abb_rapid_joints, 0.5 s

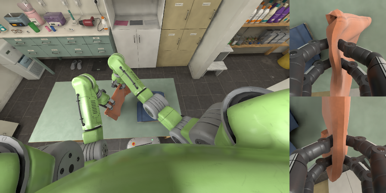R joints -30 9 59 41 49 -126 15, 530 88 252, 8 14 -99, 49 86 16, 3, tips 19 -6 146, 18 13 145, -18 9 147, -18 -10 146. L joints 2 -43 86 72 113 165 -13, 383 176 253, -7 -13 -99, 50 86 -15, 3, tips 17 4 146, 18 -16 146, -18 -12 146, -18 7 146. Torso joints 845. Base. Head -12 63. Camera 95 -12 872, 44 -9 -89, -20 -98 0
T_ROB_R: MoveAbsJ [-30.3,8.8,59.2,41.1,49.0,-125.9,15.3], vmax, fine, tool0;
T_ROB_R: g_MoveTo 3.2;
T_ROB_R: Set_thumb [19.4,-6.0,146.0];
T_ROB_R: Set_index [18.4,13.2,145.1];
T_ROB_R: Set_middle [-18.4,8.9,147.0];
T_ROB_R: Set_ring [-18.4,-10.0,146.0];
T_ROB_L: MoveAbsJ [1.8,-43.4,86.2,71.5,113.1,164.9,-13.4], vmax, fine, tool0;
T_ROB_L: g_MoveTo 3.4;
T_ROB_L: Set_thumb [17.3,3.7,145.7];
T_ROB_L: Set_index [18.4,-15.7,145.8];
T_ROB_L: Set_middle [-18.4,-12.5,146.2];
T_ROB_L: Set_ring [-18.4,6.6,146.3];
Set_torso [845.2];
Set_base [0.0,0.0,0.0];
Set_head [-11.6,62.9];

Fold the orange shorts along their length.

T_ROB_R: MoveAbsJ [-30.9,16.5,54.7,35.6,49.7,-129.1,7.8], vmax, fine, tool0;
T_ROB_R: g_MoveTo 0.0;
T_ROB_R: Set_thumb [18.4,21.7,128.3];
T_ROB_R: Set_index [18.4,-22.6,123.1];
T_ROB_R: Set_middle [-18.4,-32.9,117.0];
T_ROB_R: Set_ring [-18.4,27.7,120.4];
T_ROB_L: MoveAbsJ [2.9,-44.2,85.4,72.2,120.6,165.2,-1.0], vmax, fine, tool0;
T_ROB_L: g_MoveTo 0.0;
T_ROB_L: Set_thumb [18.1,-23.0,128.3];
T_ROB_L: Set_index [18.4,23.5,122.1];
T_ROB_L: Set_middle [-18.4,27.8,119.6];
T_ROB_L: Set_ring [-18.4,-31.6,118.1];
Set_base [0.0,0.1,0.0];
